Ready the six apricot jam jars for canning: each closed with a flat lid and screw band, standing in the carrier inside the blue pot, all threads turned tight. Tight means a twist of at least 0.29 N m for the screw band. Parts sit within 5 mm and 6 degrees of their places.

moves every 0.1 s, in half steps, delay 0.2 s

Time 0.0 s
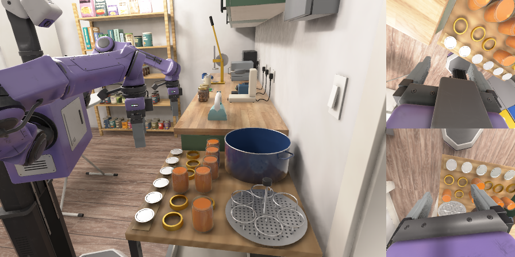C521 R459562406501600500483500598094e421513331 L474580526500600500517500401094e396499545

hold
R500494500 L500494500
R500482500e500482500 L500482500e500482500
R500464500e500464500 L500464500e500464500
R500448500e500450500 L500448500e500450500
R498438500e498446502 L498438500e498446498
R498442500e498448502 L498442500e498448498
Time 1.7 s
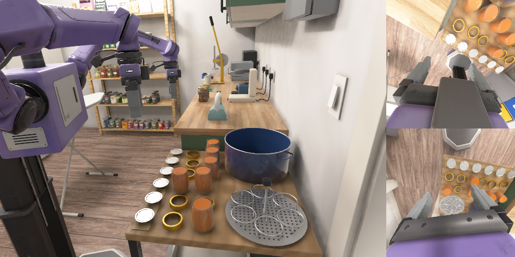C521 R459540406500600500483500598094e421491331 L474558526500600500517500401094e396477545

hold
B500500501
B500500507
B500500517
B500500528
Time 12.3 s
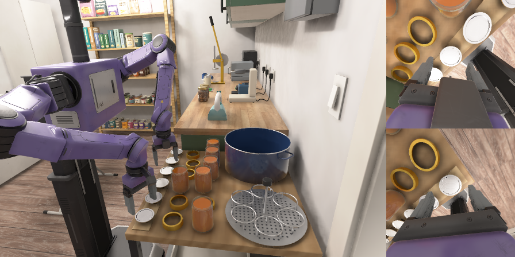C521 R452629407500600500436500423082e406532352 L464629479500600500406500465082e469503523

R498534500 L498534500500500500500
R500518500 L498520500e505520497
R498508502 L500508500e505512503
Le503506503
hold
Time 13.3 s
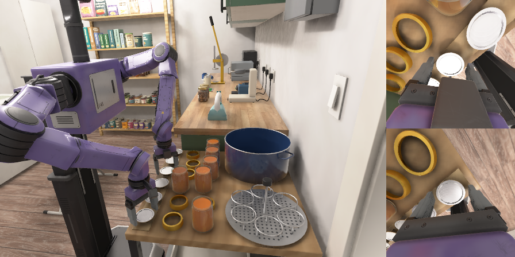C521 R452636407500600500436500423066e410533353 L464636479500600500406500465066e470509521

R502494500 L502494500
R510472498e487494495 L508470500
R524444497e482488494 L520440498
R555424490 L547414492
R585418486 L575404486
R608418480500500502500 L600406482e506482564
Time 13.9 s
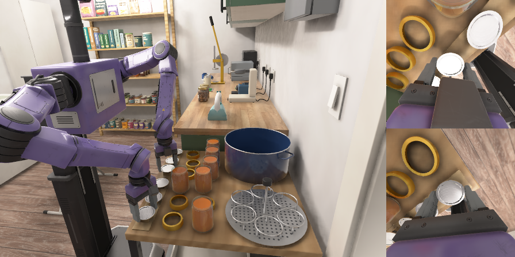C521 R455630407501600500436501423066e407531353 L467630478500600500406500465066e470503526

R617422481 L615416481e507498552
R620432480 L624436479e511518532
R620444480 L628454478e515534511
R614458479 L622470477e515542495
R606468481 L613478481e513544485
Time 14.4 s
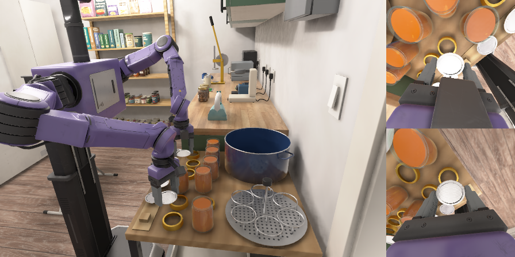C521 R480612402500600500436500423066e419525357 L491611474499600500406499466066e472504536

R589482485 L595488483
R573492486 L577496487
R545510490 L547510490
R523520495 L523522495
R506520499 L508520498
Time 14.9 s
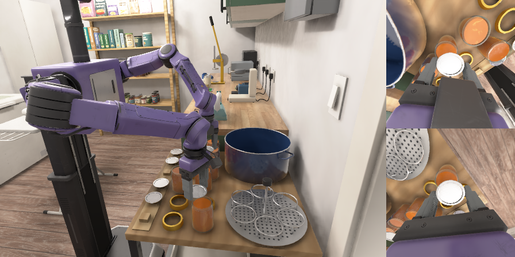C521 R502607398499600500436500423066e431524365 L514607470499600500406499465066e474513532

L502510500
hold
hold
hold
hold
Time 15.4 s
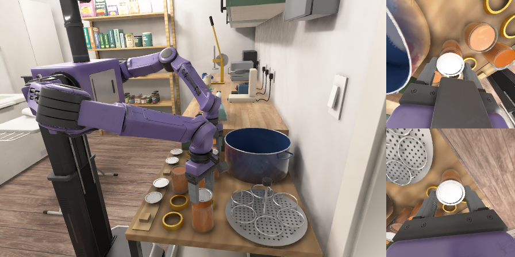C521 R503610398500600500436500423066e432525365 L516610470500600500406500465066e474515531

R498516500 L498516500
R497532503 L494530501
R497536503 L494534501
R498528502 L498526502
R500520500 L500518502
R500514500 L500514500
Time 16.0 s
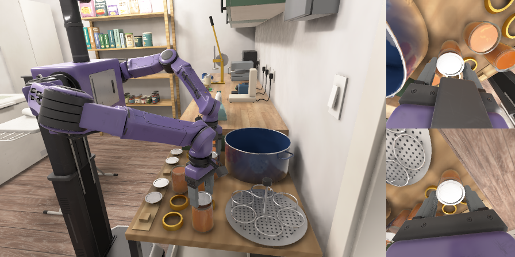C521 R503615398500600500436500423066e433527366 L515615470500600500406500465066e474518530

R500508500 L500508500
L500504500
hold
hold
hold
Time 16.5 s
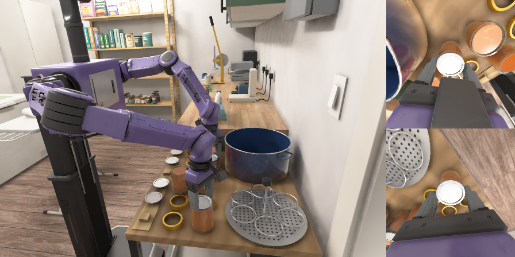C521 R503617398500600500436500423066e433527367 L515617470500600500406500465066e474519530

R500502500500498500521 L500500500500498500521
R500502500500496500500 L500500500500496500500
R500502500500494500500 L500500500500494500500
R496498501e492506493 L496496499
R480478504502500500500 L480478502e499476513
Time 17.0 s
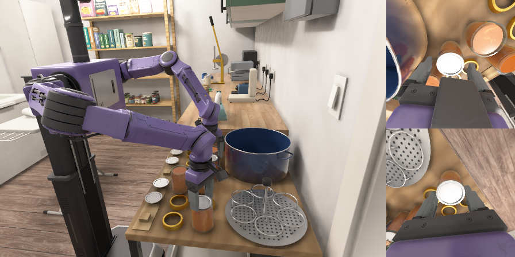C521 R503617398500600500437500422066e434527367 L515617470500600500407500463087e474519530

R459460507502506500500 L455462508e495452526
R418460516500506498500 L413464515500494500500e490432531
R384482521 L382484522500486500500e484428522
R382520524 L380520522500484500500e485448505
R406552519 L404552519500486502500e491482488
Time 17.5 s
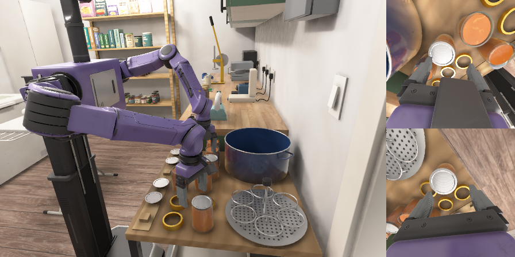C521 R490612401501600500436500423087e423525360 L502612472500600500409500459087e473508534

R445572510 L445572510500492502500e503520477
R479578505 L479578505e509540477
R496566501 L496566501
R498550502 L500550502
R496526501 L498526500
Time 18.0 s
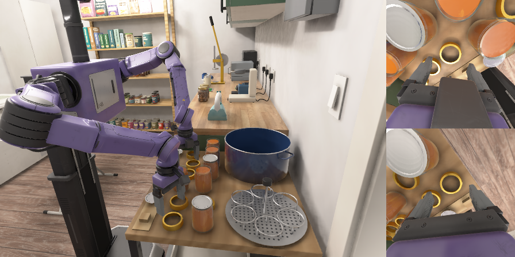C521 R477626403500600500436500423087e420530358 L489626474500600500411500453087e473510530

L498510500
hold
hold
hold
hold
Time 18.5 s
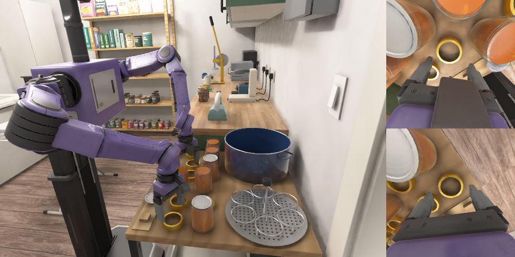C521 R477629403500600500436500423087e421531358 L489629475500600500411500454087e473512529

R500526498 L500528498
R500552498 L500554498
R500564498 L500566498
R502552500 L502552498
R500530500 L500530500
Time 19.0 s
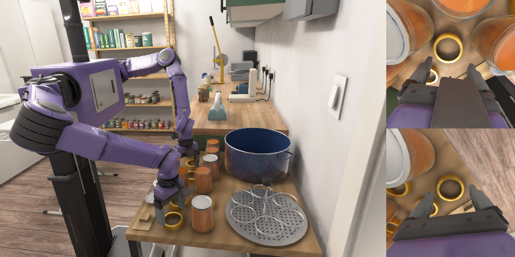C521 R477638403500600500436500423087e424533360 L489637474500600500412500453087e474518527

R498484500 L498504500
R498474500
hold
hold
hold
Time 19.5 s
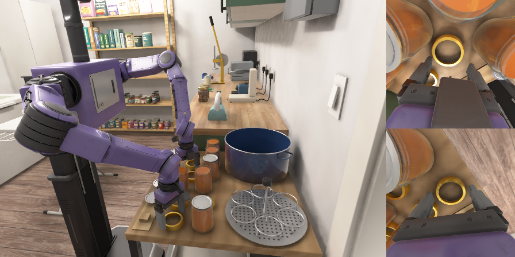C521 R477637403501600500436500423087e424533360 L489637474500600500411500454087e474518526

L500468500
L500432502500498500500
L502392500500494500500
L502378498500482500500e483418532
L505398495500452502500
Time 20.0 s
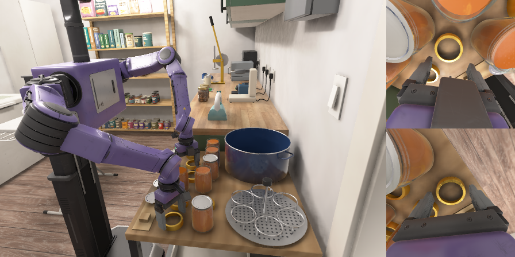C521 R477637403500600500436500423087e424533360 L489624474500600500412500452087e472510529

L508432492500418502500
L512466489500396502500
L513482487502390502500e477474460
L513492485500392500500e481484461
L513496487500396500500
